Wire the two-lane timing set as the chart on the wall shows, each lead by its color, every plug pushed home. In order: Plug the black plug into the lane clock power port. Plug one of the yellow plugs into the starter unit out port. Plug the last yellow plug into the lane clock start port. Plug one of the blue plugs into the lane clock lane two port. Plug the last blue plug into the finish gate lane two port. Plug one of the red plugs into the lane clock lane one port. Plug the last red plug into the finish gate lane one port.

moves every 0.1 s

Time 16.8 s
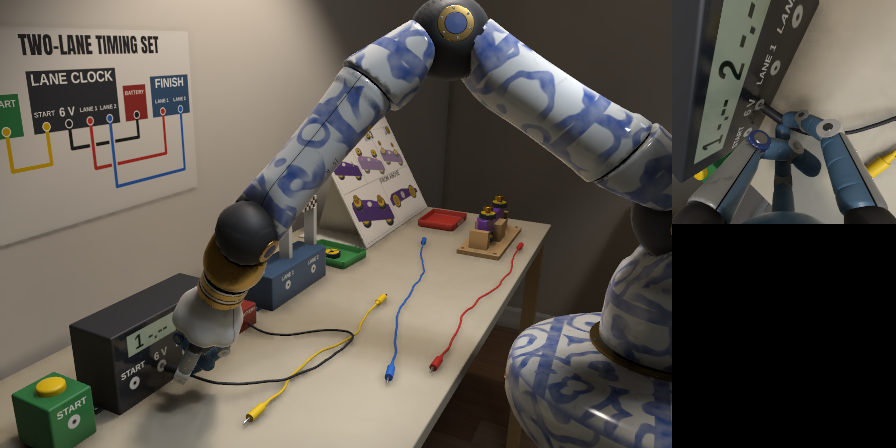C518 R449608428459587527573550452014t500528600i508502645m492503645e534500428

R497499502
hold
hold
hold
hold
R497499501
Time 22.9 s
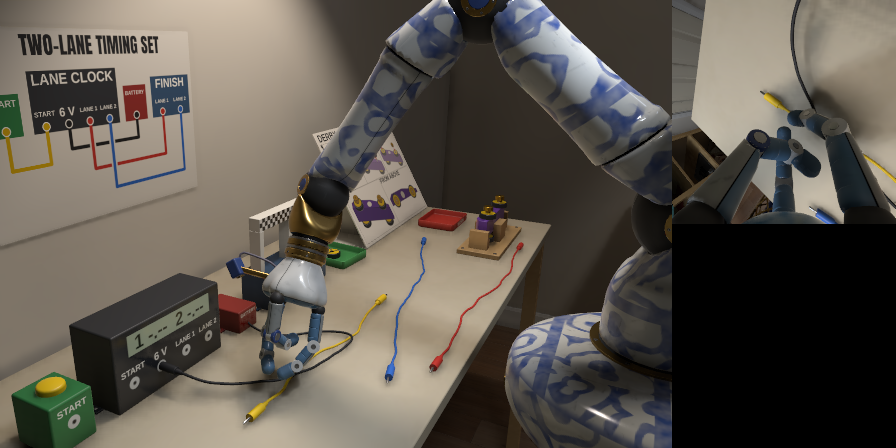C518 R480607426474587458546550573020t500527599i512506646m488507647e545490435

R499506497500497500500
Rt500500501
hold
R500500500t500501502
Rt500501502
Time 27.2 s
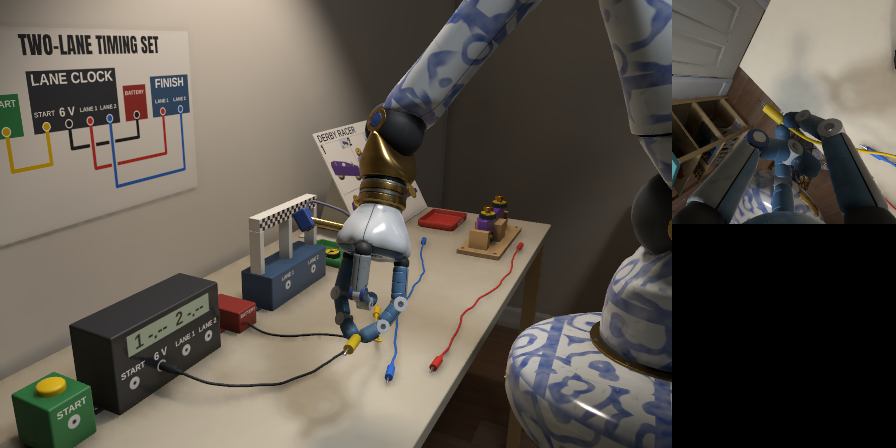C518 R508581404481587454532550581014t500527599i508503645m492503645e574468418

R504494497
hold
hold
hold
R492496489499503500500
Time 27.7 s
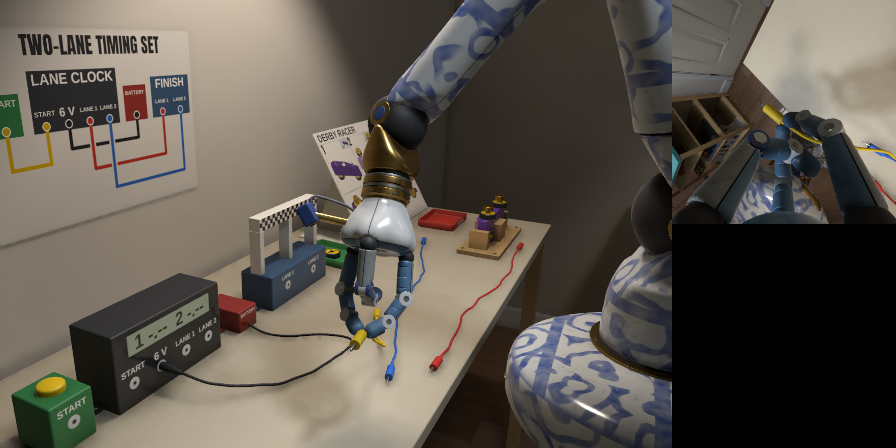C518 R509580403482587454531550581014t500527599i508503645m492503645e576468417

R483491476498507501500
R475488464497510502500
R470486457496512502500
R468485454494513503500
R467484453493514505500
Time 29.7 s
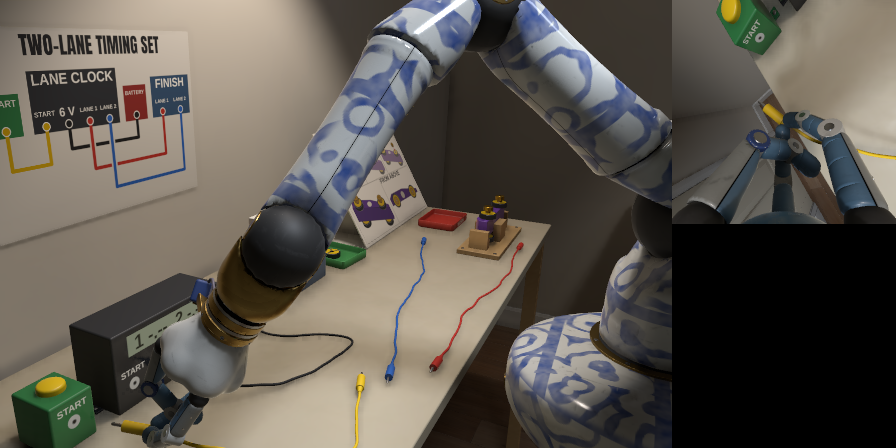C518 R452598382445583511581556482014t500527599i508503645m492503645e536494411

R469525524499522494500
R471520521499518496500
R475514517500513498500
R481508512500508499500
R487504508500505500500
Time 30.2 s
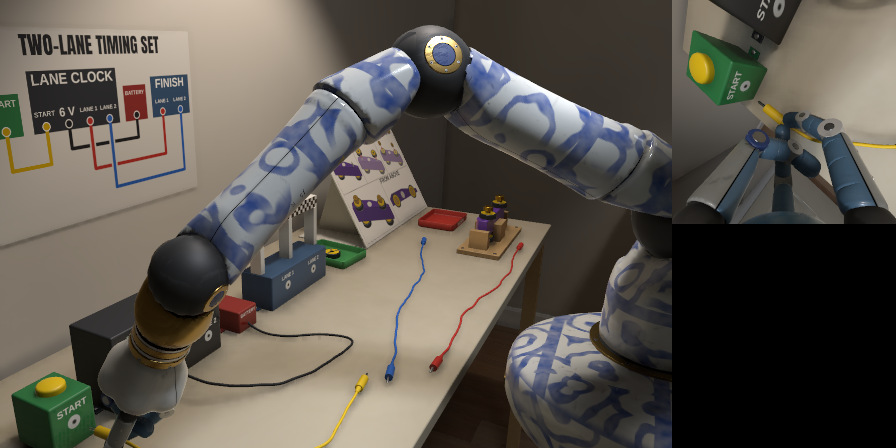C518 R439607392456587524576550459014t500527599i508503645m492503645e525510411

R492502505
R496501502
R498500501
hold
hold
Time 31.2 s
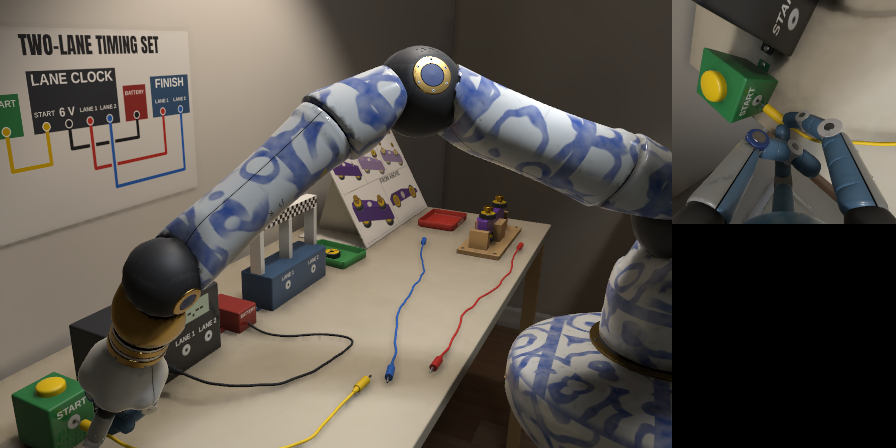C518 R433608395457586527573551455014t500527599i508503645m492503645e523514410

R497499502500500501500
R497500501
R497500501
R498500502
hold
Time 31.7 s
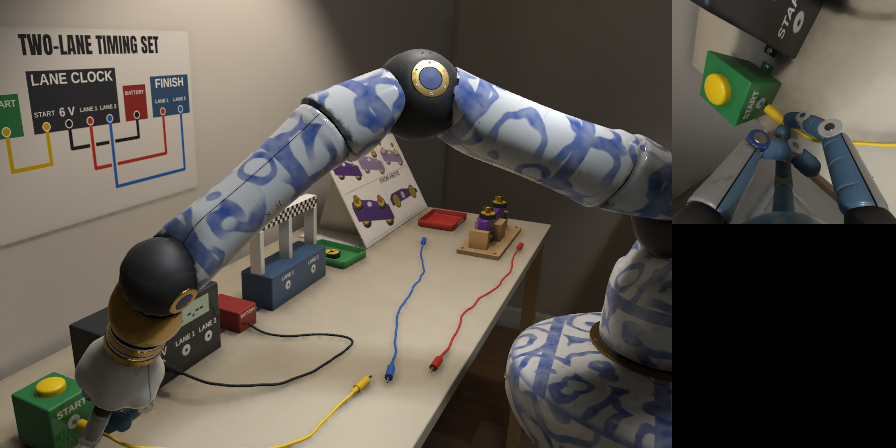C518 R432608396456586527573551455014t500527599i508503645m492504645e523515411

hold
hold
R497499501
R495498503
R494498504
R493499505
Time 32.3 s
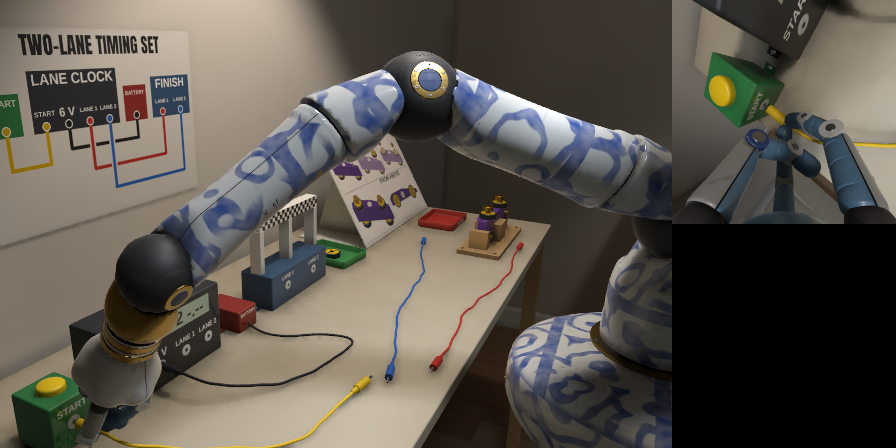C518 R431607396456586527573551455015t500527599i508505645m492506645e523516411

R493499504
R493499504
R494499505
R493499505t500500499
R493499505i491493495
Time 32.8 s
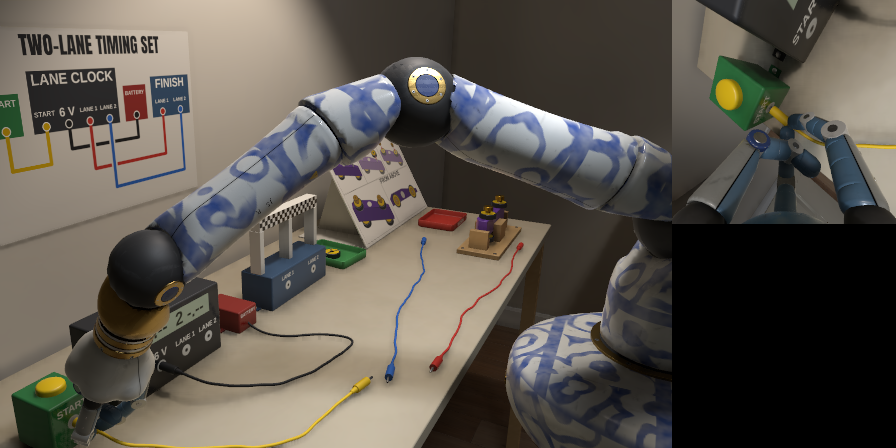C518 R429607397457586527573551455019t500527599i508509646m492510645e522517411

R493500505m508492495
R493500506t500500501i491491494m508491495
R492500506i491490494m508490495
Rt500501502
hold
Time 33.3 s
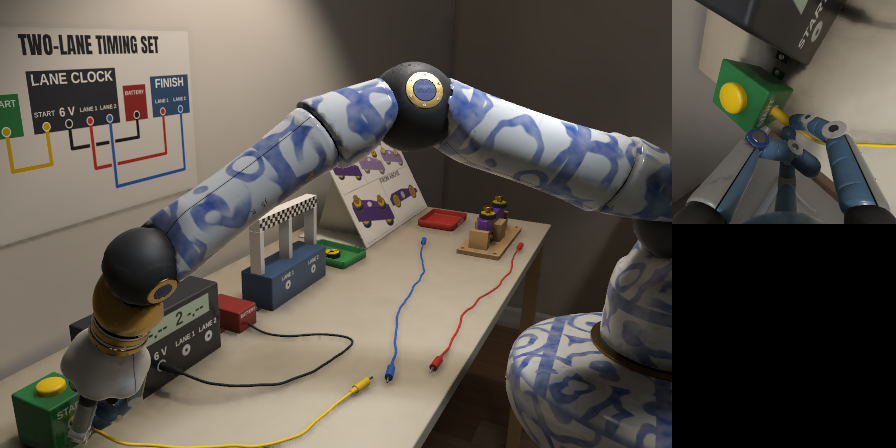C518 R428607398457586527573551455020t500527600i508510646m492511646e522519411

hold
R501501501
R505503498
R506503498t500499498
R506502498i490497495m508496496
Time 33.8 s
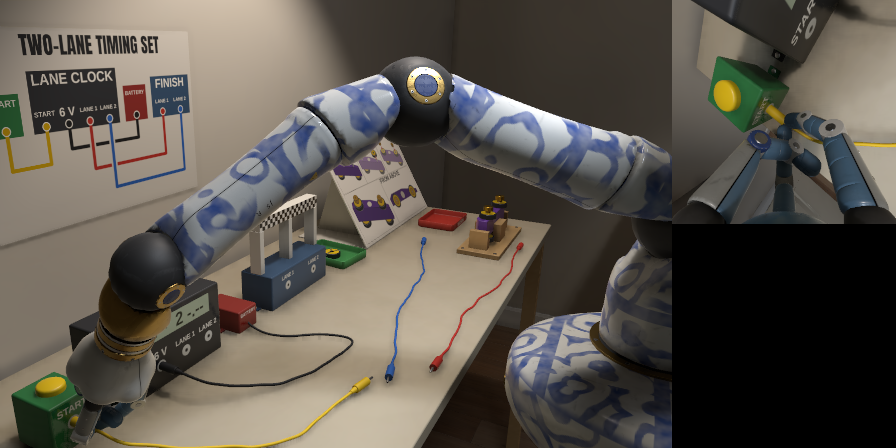C518 R429608397456586527573551455015t500528600i507504644m492504645e522517411

Rm508499496
R502500499i491501496m510500496
Rt500500501i490500495m511500495
Rt500501502m511499495
Ri507504501m494503500
Rt500501502i506504500
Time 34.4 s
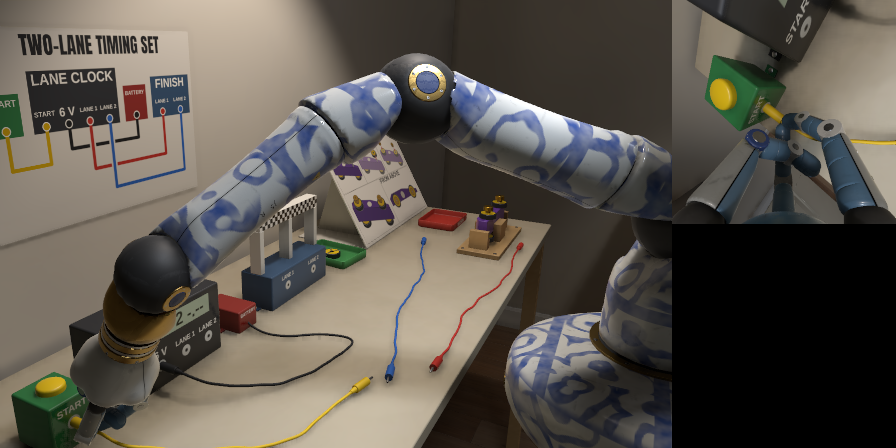C518 R430608397456586527573551455013t500528600i507503644m492503644e522516411

hold
Rt500499498i506504501m495504500
Ri502502502m499502501
Ri500500502m501501502
hold
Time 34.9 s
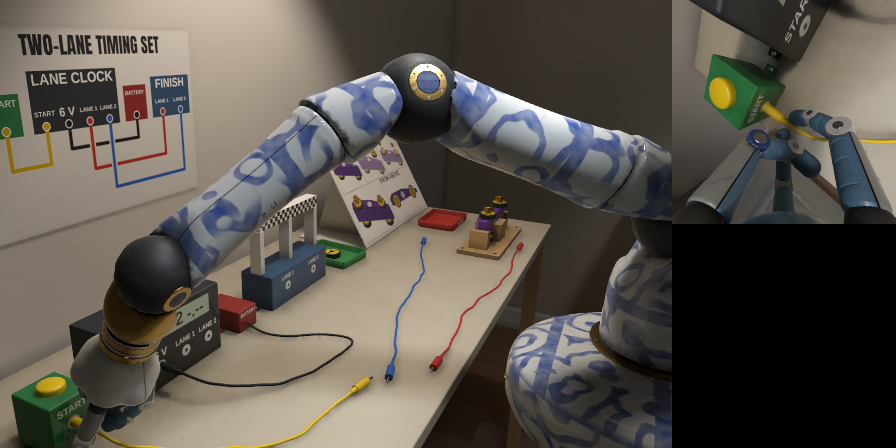C518 R430608397456586527573551455023t500527599i514508645m486507645e522516411

Ri498499501
Rt500500501
hold
Rt500501502
Rt500501502
Rt500501502
R502498500500501500500
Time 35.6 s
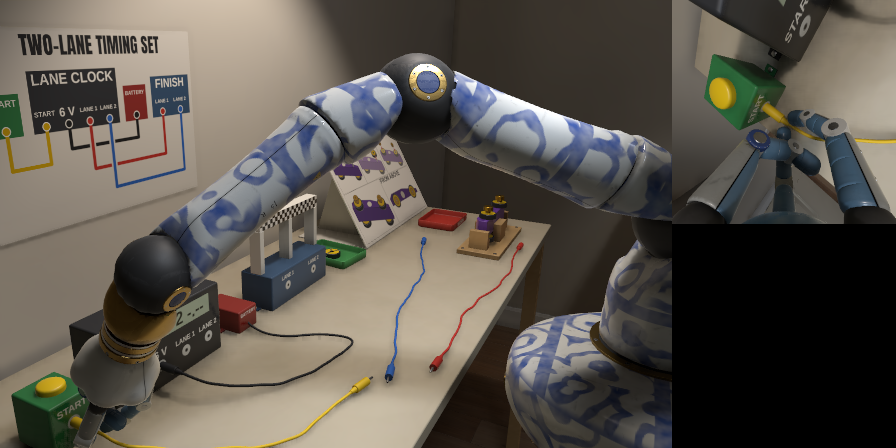C518 R430608397456586527573551455021t500528602i512507646m488507646e522516411

R510490497500506500500t500500498
R519482494501512500500t500499497
R530480497501519500500t500499498
R538483503501525500500
R542489510501527500500
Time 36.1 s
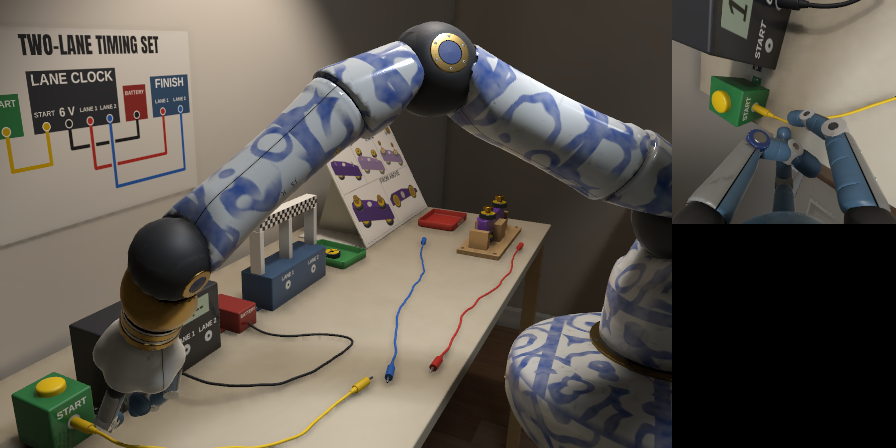C518 R442600396463585537559552438021t500528599i512507646m488507646e527507407

R542495514501528499500t500500501
R541499517500528498500
R542500518499528498500t500501502
R542500519499528498500t500501502
R541500518499528498500
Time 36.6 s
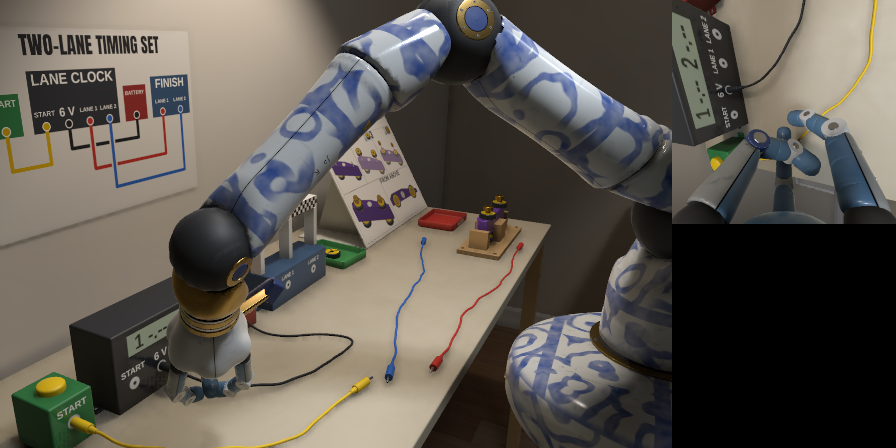C518 R464599405486586549523551417021t500528602i512507646m488507646e532499407

R541501518499528498500t500500498
R542501519499528499500t500499497
R543500519499528499500t500499498
R541500518499528499500
R540503519500528499500e506493515
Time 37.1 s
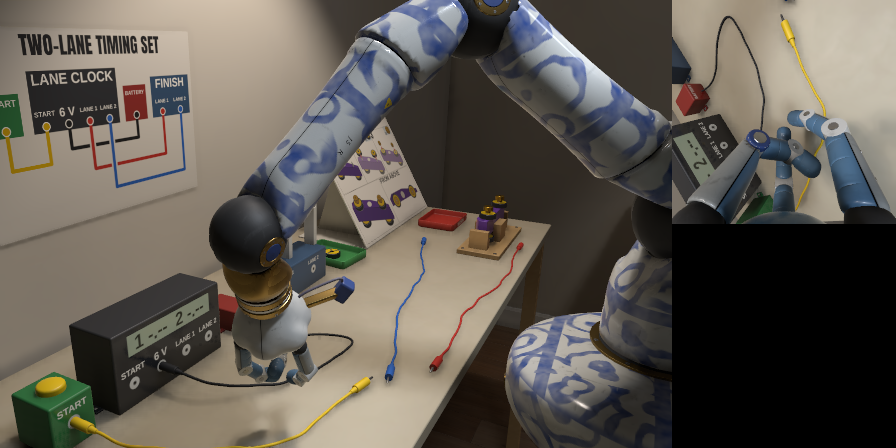C518 R487600414510587548480549415021t500528599i512507646m488507646e536493411

R538506518500527498500t500500501e505496515
R532509516500525498500
R526512513501522498500t500501501
R518513511501518499500t500501502
R511513508500513499500
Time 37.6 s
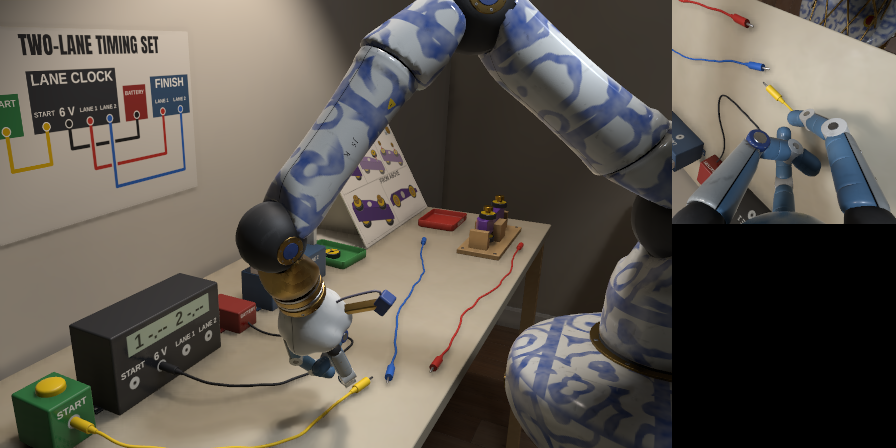C518 R502605421529587540448550430021t500528601i512507646m488507646e537493416

R507511505500509499500t500499498
R504509503500506499500
Rt500499498
R501502501500501500500
hold
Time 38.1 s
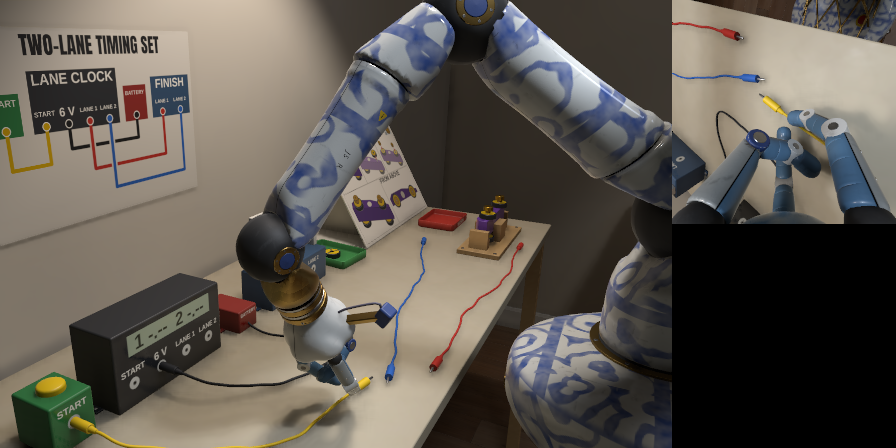C518 R505609423534586537442550436021t500527599i512507646m488507646e535495418

Rt500500501
hold
Rt500501502
R500501501t500501502
R503506507
R506512514500499501500t500500498
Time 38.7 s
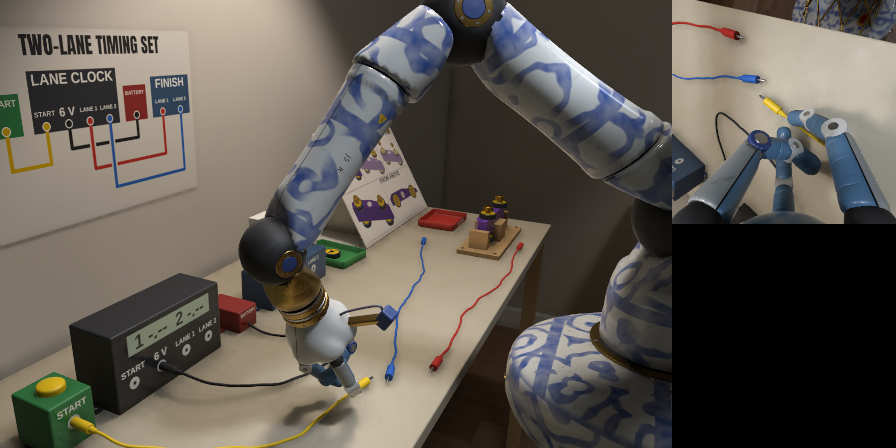C518 R505611424534586537442550436021t500528602i512507646m488507646e535496418

R506513514500498501500t500499497
R504511509t500499498
R503508505
R502506504
R501504502t500500501
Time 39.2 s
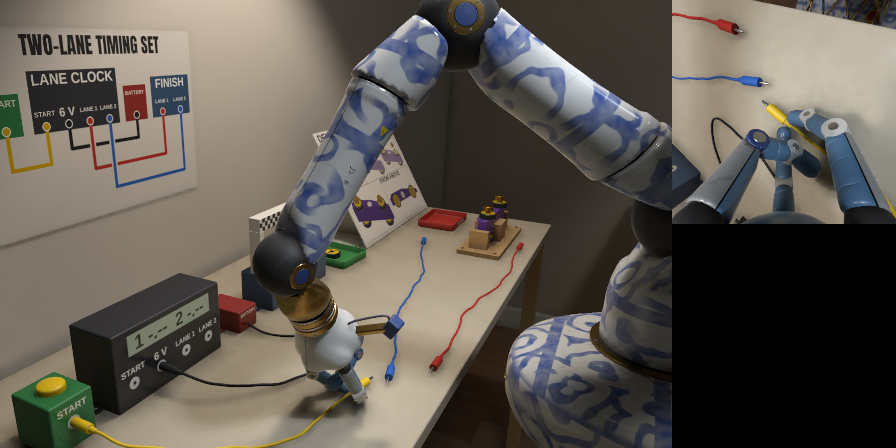C518 R507615429533587538443550435020t500528600i511506646m488506646e534497420

R501503501
Rt500501502i501501501m500501501
Rt500501502i501503502m500502502
Ri502505503m500503503
Rt500499498i503506503m499505503
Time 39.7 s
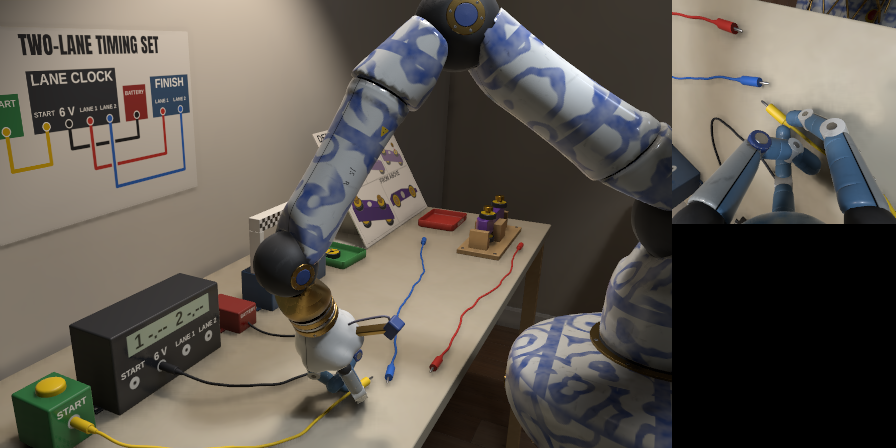C518 R507616429533587538443550435019t500528602i511505646m489505646e534497420

Ri491498497m510498497
Ri486494492m514494492
Rm513494492
Ri489497494m510497494
Ri490499495m510500495
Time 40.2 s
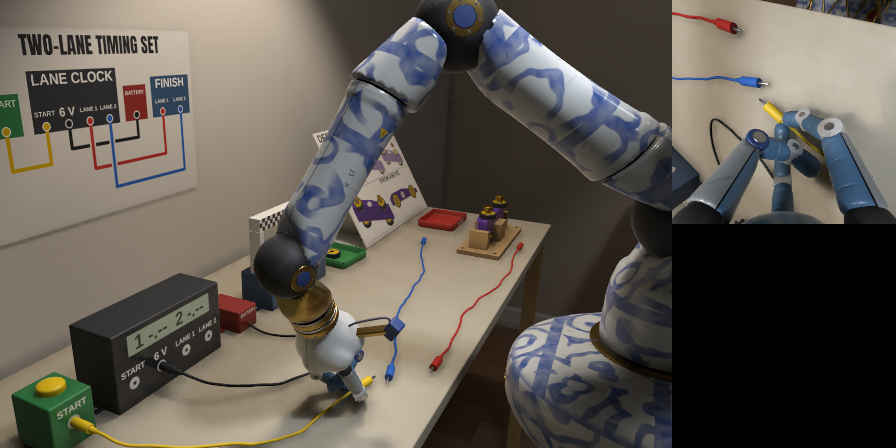C518 R507616429533587538443550435013t500527600i509502645m492501645e534498420

Rt500501501m509500496
hold
hold
hold
hold
hold
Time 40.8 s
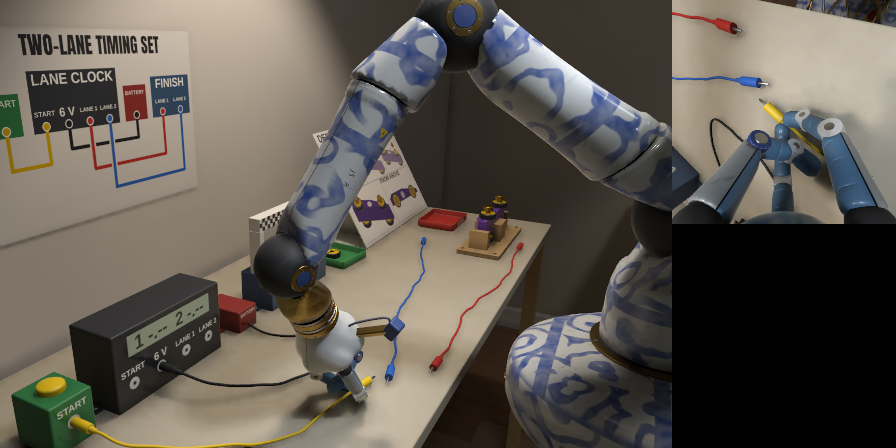C518 R507616429533587538443550435014t500528601i509502645m492502645e534498420

R498488499500493500500
R495476498499486500500
R488473494499480501500
R481479491499475501500
R476486488500473500500
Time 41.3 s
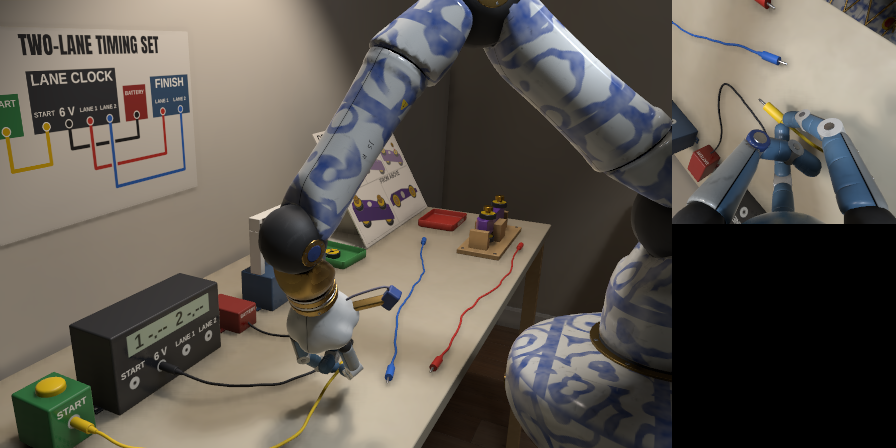C518 R501606426518587545467549419014t500528601i509502645m492502645e539491418

R474492487500472500500
R472496487500473500500
R471499487501473500500
R470500486501473501500
R471500485501472501500
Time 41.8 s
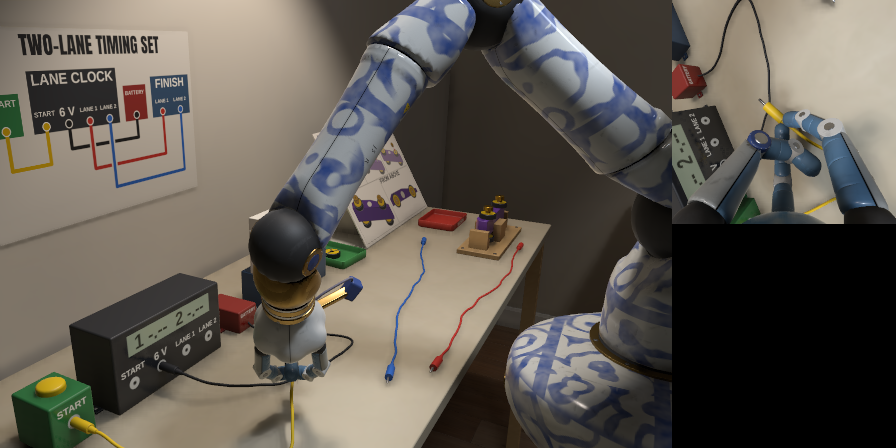C518 R487604420498587550505550413014t500528601i508502645m492502645e538491414

R471500486501472501500
R470500486501472501500
R470500486501473502500
R470501487501472502500
R469502490501472502500
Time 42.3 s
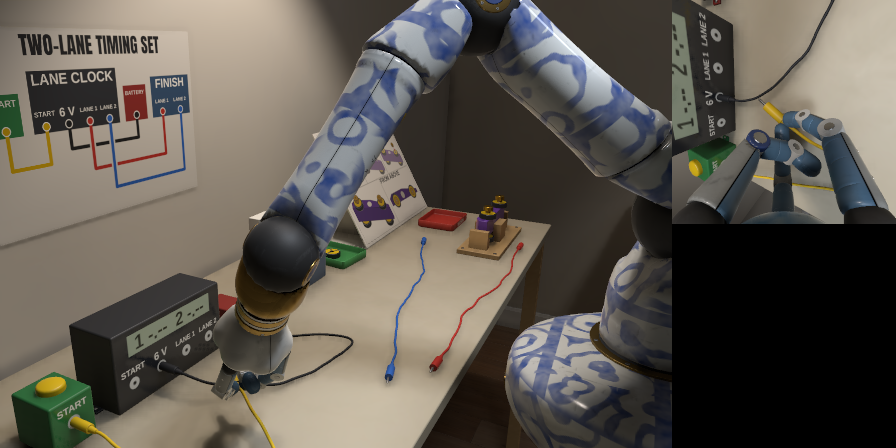C518 R468605412470585543549552430014t500528600i508502645m492502645e537493412

R467503493501473502500
R468504497500475501500
R470504501499478501500
R474505505499483501500
R478505507499487500500
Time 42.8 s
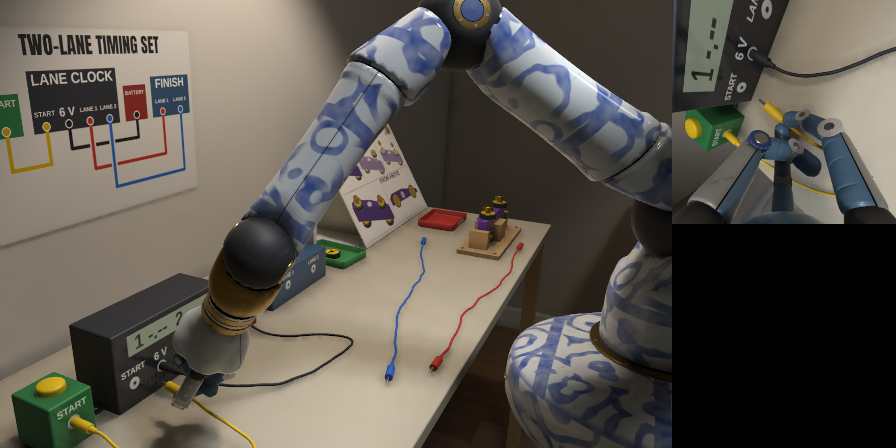C518 R452607411456585529572553454014t500528601i508502645m492502645e534497417

R484504507499491500500
R490503506499494501500
R495502503
R497501501
hold
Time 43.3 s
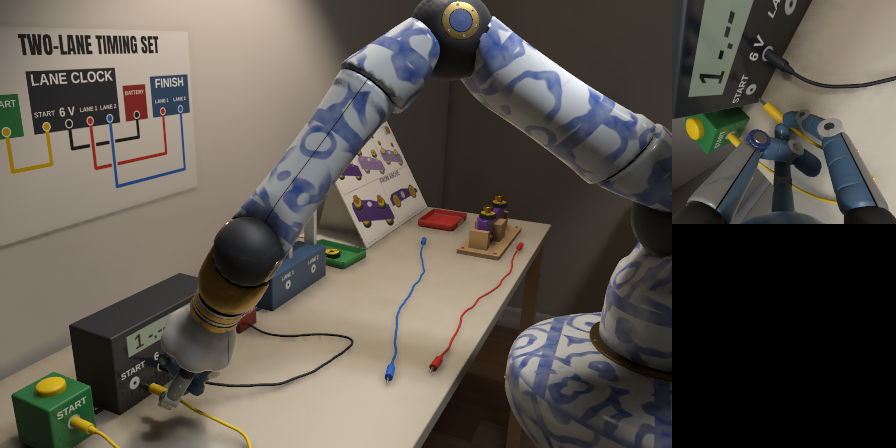C518 R448608413454585525575553459014t500528601i508502645m492502645e532500420

hold
hold
R494501504499499498500
R489501508498499497500
R490501507
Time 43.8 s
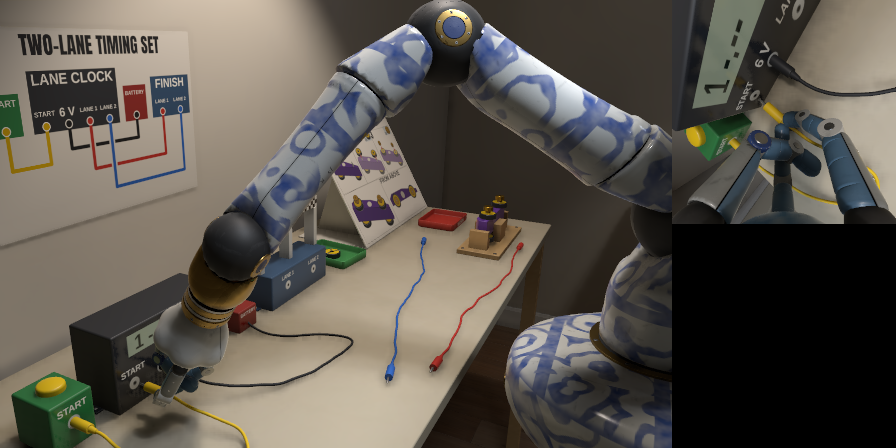C518 R445608415456586523576550459014t500528601i508502645m492502645e532502423

R495500502
R497500501
R497500503
R497500503
R497499501
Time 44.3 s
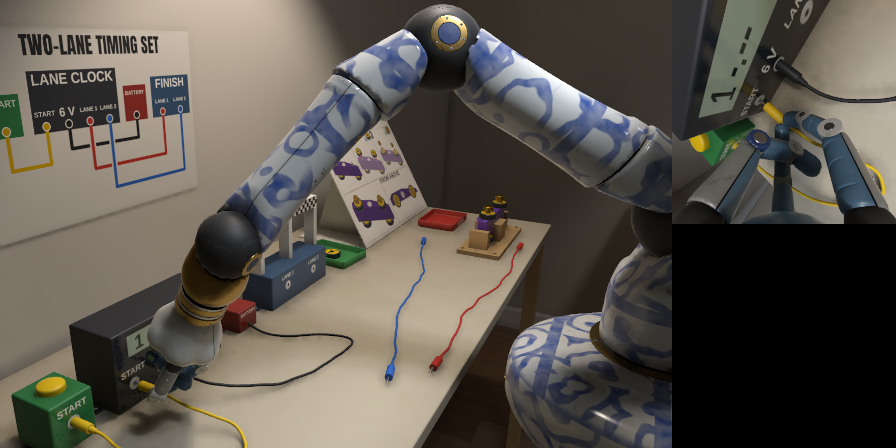C518 R444609416455586523576550459014t500528601i508502645m492502645e531503424

R498499501
R498500501
hold
hold
hold
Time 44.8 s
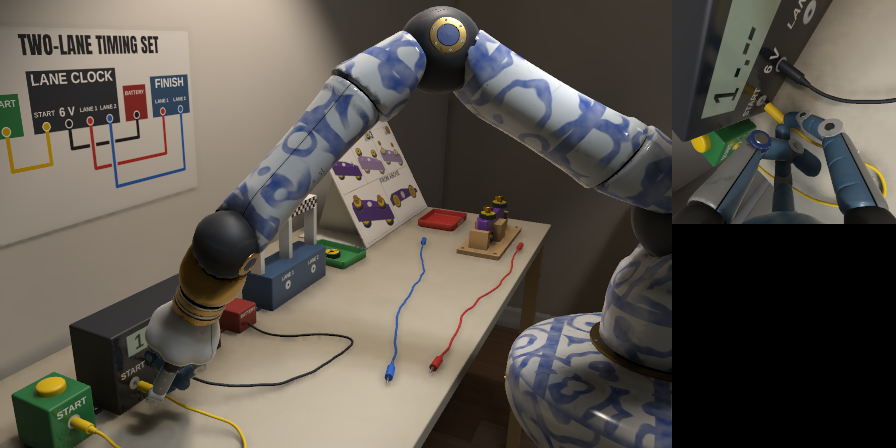C518 R443609416455586523576550459014t500528601i508503645m492503645e531504424

R497499502
R495499504501500500500
R493498505
R492498505
R493498504
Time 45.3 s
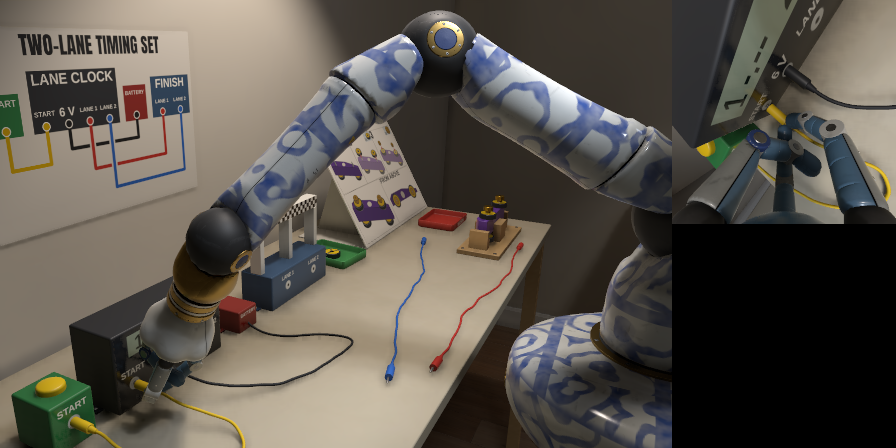C518 R441608418456587524577550460016t500528601i508506645m492506646e530505424

R493498504
R493499504t500500502
R492500505i491492494m509493494
R492500505t500499498
R492500505m509491494
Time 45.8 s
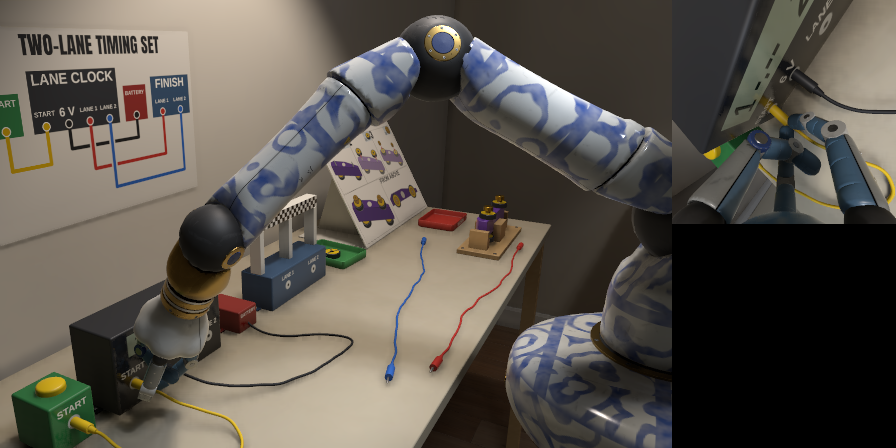C518 R439607418456587524577550460019t500528601i508509646m492509646e529506425

R493499505m509492495
R493499505
hold
hold
R499502502
R504504499
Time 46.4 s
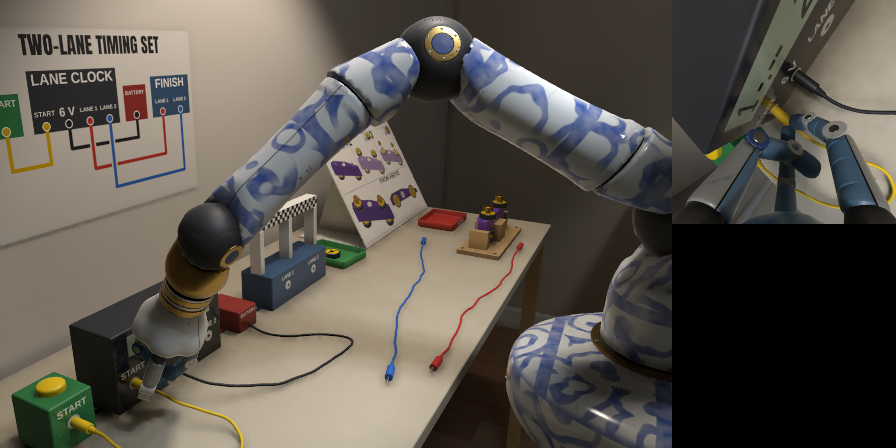C518 R439607419456587524577550460020t500527599i508511646m492510646e529506425

R506504498
R505502498t500501502
R503501499t500500499i491498496m509498496
R502500499i492500497m509501497
Rt500500499i493501497
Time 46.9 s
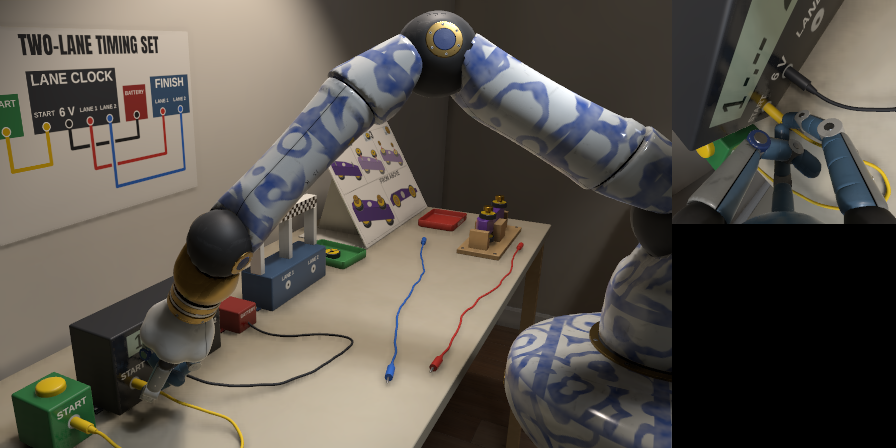C518 R441608418455586524576551460013t500527598i508502644m492502645e530505424

hold
Ri506503500m494503500
Rt500500501
Rt500500502i506504500m494504500
Ri505503500m495503500
Rt500500502i501502501m499502500
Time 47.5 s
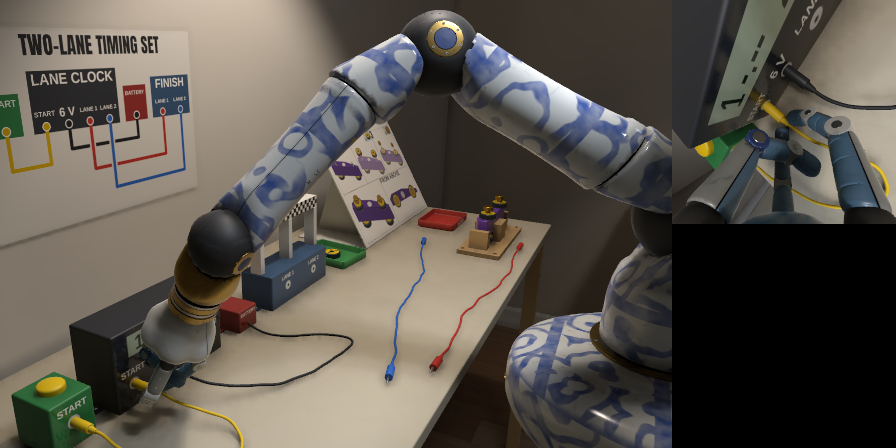C518 R442608417455586524576551460021t500528600i513505644m487505645e530505424

Ri499501502m501501501
Rt500500498i497500502m503501501
hold
hold
hold
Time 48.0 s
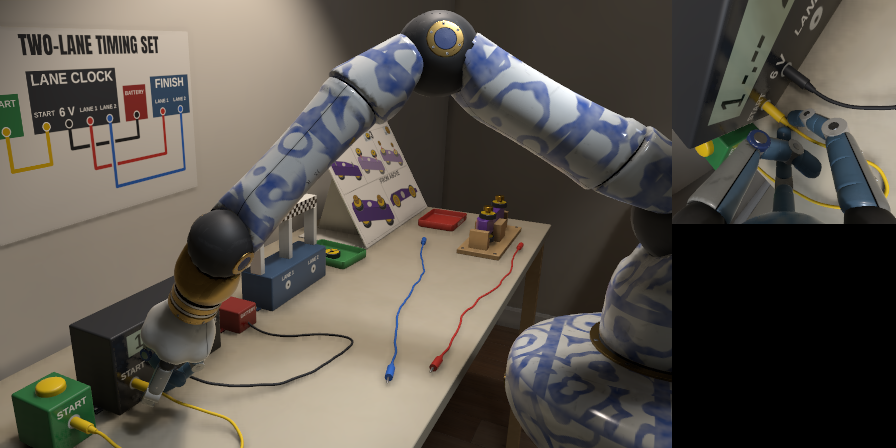C518 R442608418456586524576551460021t500528599i512506646m488507646e530505424

R510489498500493500500
R522480497500486501500t500500501
R535478503501479504500e532462515
R542483511501475504500t500500502e538462517
R548490520500472501500t500500502e539467519
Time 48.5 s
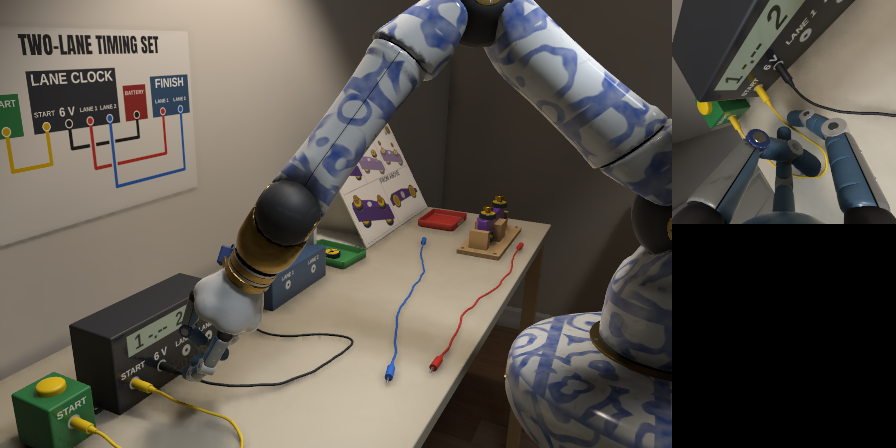C518 R456600419446584510583555487020t500528601i511506646m488507646e542491429

R549497524499472498500
R541501522499477497500t500500498e528486523
R532502518499482497500e526501544
R528502515499484497500e529513560
R530501518500482497500
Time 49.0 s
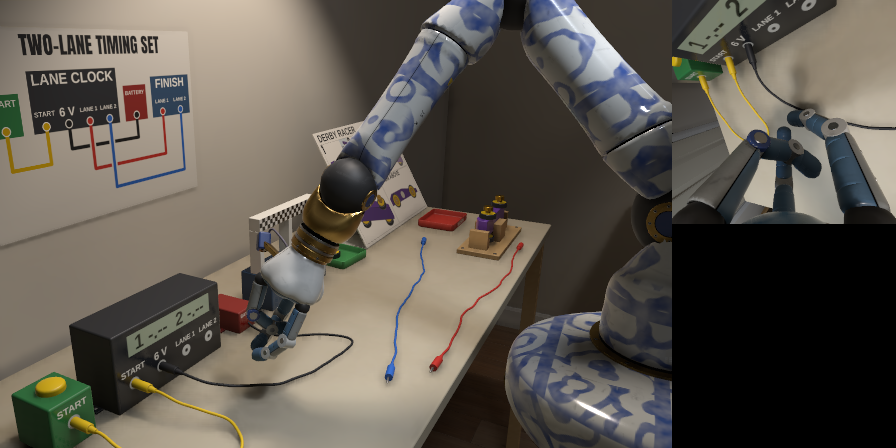C518 R474600428450586492585551515020t500528599i511506646m488507646e558486447

R538500521500477497500
R545499526500472497500t500500501
R548498529499470498500t500500502
R548499528499470499500
R548499528499470500500t500500502
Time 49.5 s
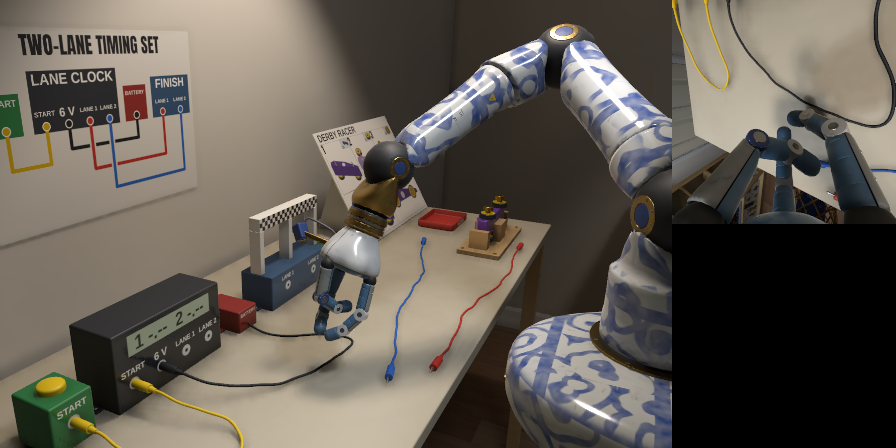C518 R497600441462588473571547553020t500528601i511506646m488507646e589506480

R547500528498470500500
R546502527498471500500t500500498
R541506522498472500500
R531510515498474500500
R521513508498478500500
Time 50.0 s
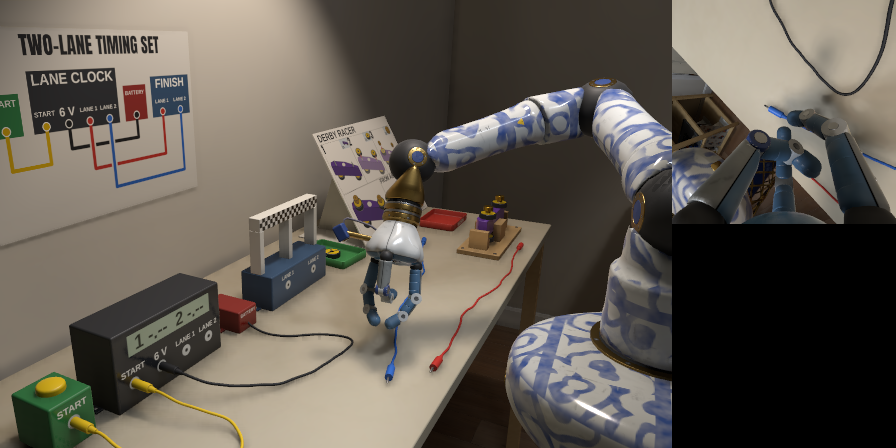C518 R521603452481587455534549580020t500528599i511506646m488507646e610526489

R512515502499483500500
R505514498499487500500t500500501
R501511497499491500500
R500507498500495499500t500500502
R500503499t500500502
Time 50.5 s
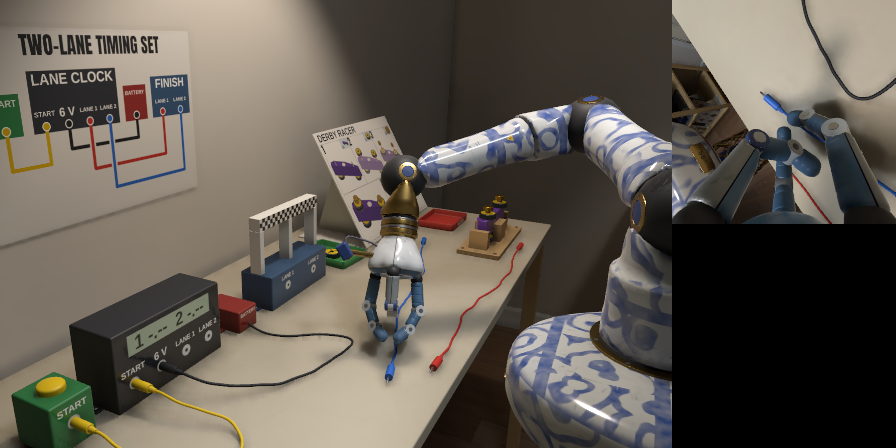C518 R523609451489586451519550584020t500528600i511506646m488507646e608533491

R500501499500499500500
Rt500500498
R500500500
hold
hold
R501507492501501500500
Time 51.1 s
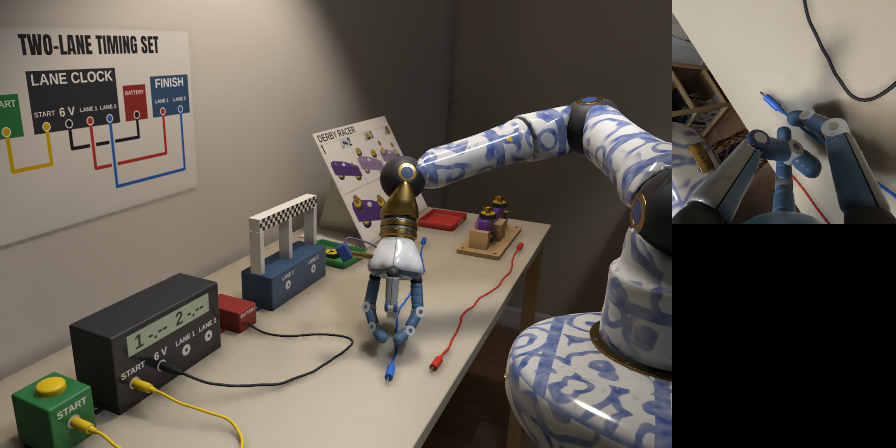C518 R523609451489586451519550584020t500528599i511506646m488507646e607534491

R501515485501502500500t500500501
R501516485
R500512489500502500500t500500502
R500508493t500500502
R500506495
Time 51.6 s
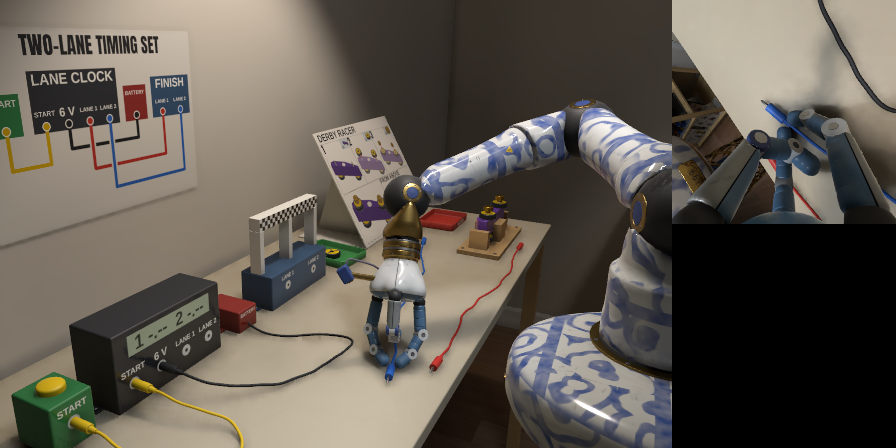C518 R523616445489587452521550584020t500528602i511506646m488507646e606535491

R500504498t500500498
R500503499m500500501
Ri501502502m499501502
Ri502504503m498503503
Ri503506503m497506503
Rt500500501i505508504m495508504
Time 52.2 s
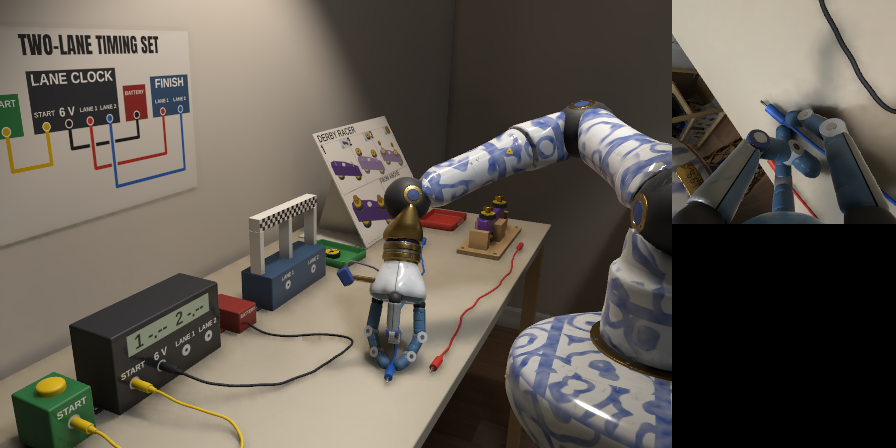C518 R523616445488587452521550584018t500528599i510505646m490505646e605535491

Ri506509504m494509504
Rt500500502i487494492m513495492
Rt500500502i486493492m514493492
Rm513494492
Rt500500498i490498495m510498495
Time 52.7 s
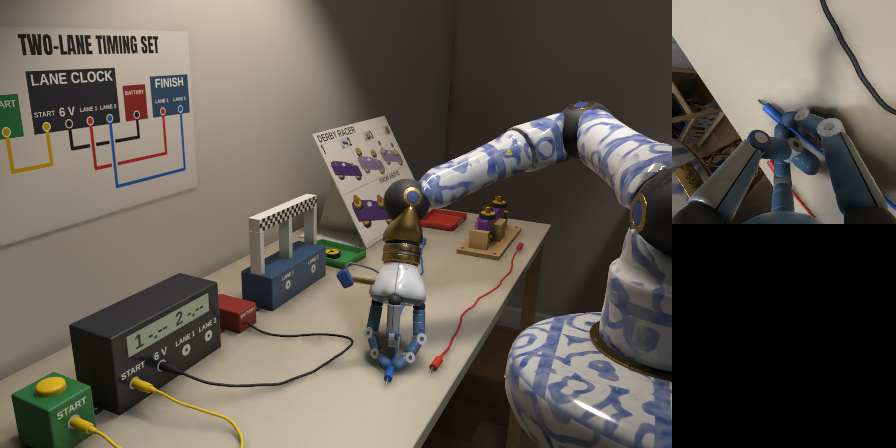C518 R523617444488587452521550584014t500528602i508501644m492501644e605536491

Ri490500496m510500496
hold
hold
hold
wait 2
R498488499500506500500
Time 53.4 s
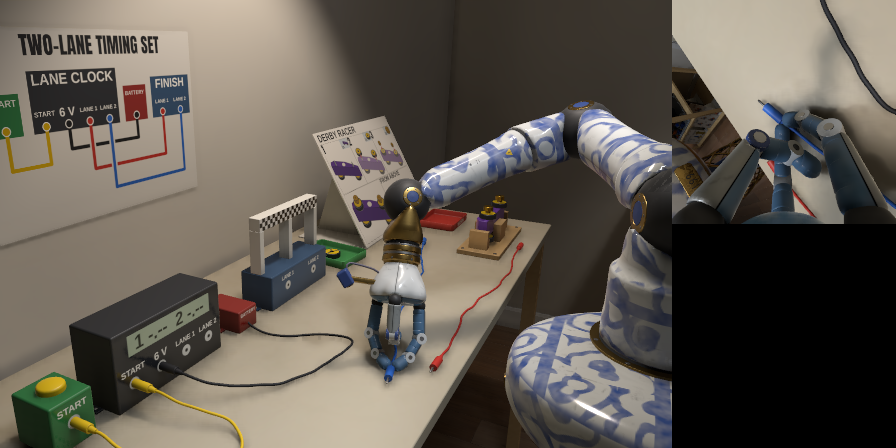C518 R523617444488587452521550584014t500528599i508502645m492502645e605536491

R495477499501513500500
R490475498503519499500
R484479497503524498500
R478485496503526498500
R476491496503526498500
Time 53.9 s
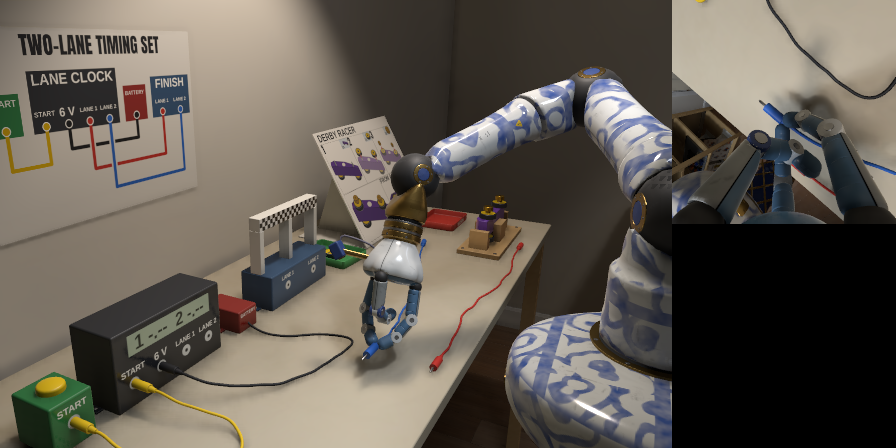C518 R516606444475589462551545573014t500528599i508503645m492503645e604520488

R475495496503526498500
R474498496503526498500
R473499496503526498500e463466478
R472500496502527497500e459468474
R472500496502527496500
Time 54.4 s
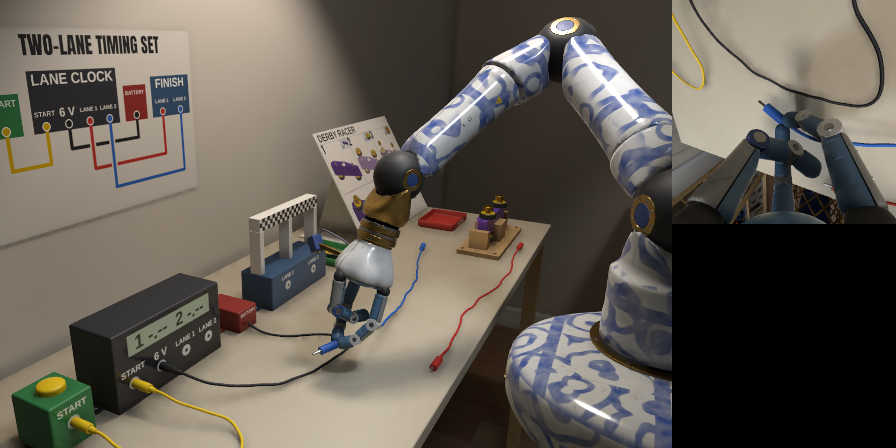C518 R502605442466592481581539543014t500528599i508503645m492503645e586502478

R472499496503526495500
R472499496503526495500
R472500497502526495500
R472500498501526498500
R472501499501526501500
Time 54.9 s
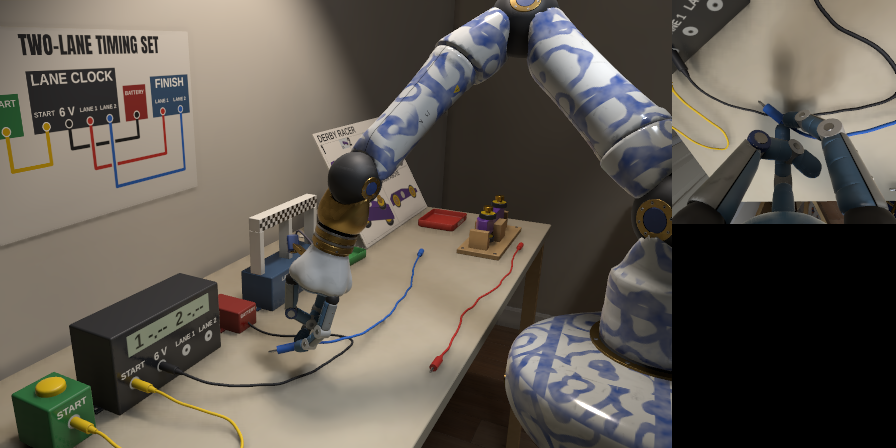C518 R487605441468595499595532502014t500528599i508503645m492503645e565494463

R472502501502525506500
R474503502503524511500e476493470
R476503503503521512500e479497475
R477504505503518511500
R479505507503514508500
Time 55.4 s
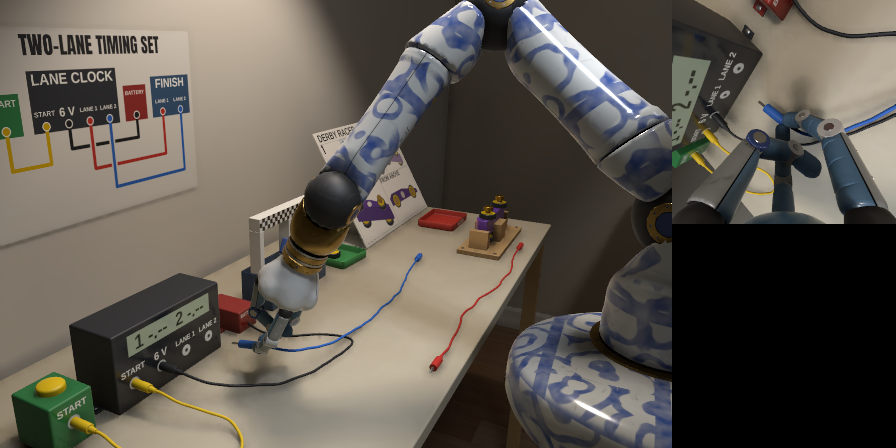C518 R473607443457589517582546467014t500528599i508503645m492503645e553493450

R482505507503511505500
R486504506502509502500
R491503505501506501500
R495501503
hold
